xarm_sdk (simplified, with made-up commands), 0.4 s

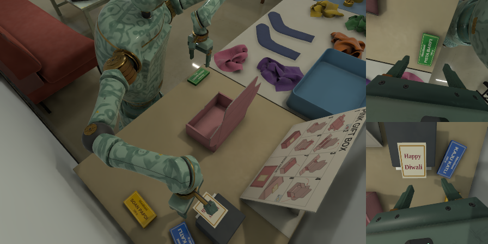R 519 -601 920, 10 -4 -99, -20 -98 2, 70. L 367 56 913, 0 -1 -100, -92 38 -1, 86. Base. Camera 572 -756 1597, -20 53 -82, 95 31 -3
right.set_servo_cartesian([519.1, -600.8, 920.5, 178.6, -6.0, -11.2])
right.set_gripper_position(540)
left.set_servo_cartesian([366.6, 55.7, 913.0, -179.5, -0.5, -112.6])
left.set_gripper_position(665)
base.move(0.0, 0.0, 0.0)

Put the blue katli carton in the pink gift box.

right.set_servo_cartesian([511.1, -679.7, 911.3, 179.9, -10.1, -45.1])
left.set_servo_cartesian([366.4, 54.2, 893.9, -179.5, -0.5, -112.9])
